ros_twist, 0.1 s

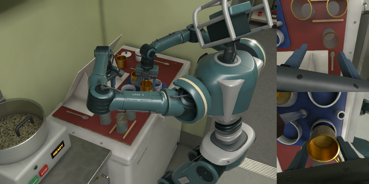R 413 56 113, 1 1 -100, -82 -57 -1, 65. L 438 297 193, 1 0 -100, -9 100 0, 72. Base. Camera -396 878 1007, 56 -53 -63, -69 -72 -1

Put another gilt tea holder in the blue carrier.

right_twist: {linear: {x: 0.000, y: 0.000, z: 0.000}, angular: {x: 0.00, y: 0.00, z: 0.00}}
right_gripper: {position: 0.059}
left_twist: {linear: {x: -0.003, y: 0.008, z: -0.002}, angular: {x: 0.00, y: 0.00, z: 0.00}}
left_gripper: {position: 0.072}
cmd_vel: {linear: {x: 0.000, y: 0.000}, angular: {z: 0.00}}
